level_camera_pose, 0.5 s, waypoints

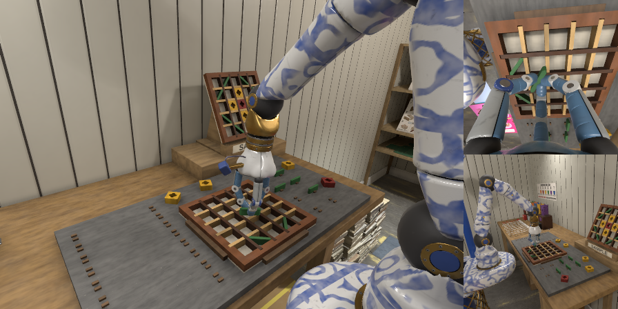R 59 362 536, -6 100 -6, -12 5 99, 3, tips 0 -14 147, 6 4 146, -5 5 145. Base. Camera 452, 2 39 92, 100 -4 0
R515590384494600494488505599003t500500500i500500500m500500500 B500500500

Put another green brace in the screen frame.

R505595374491599492506509599000t500514493i490490492m512489491
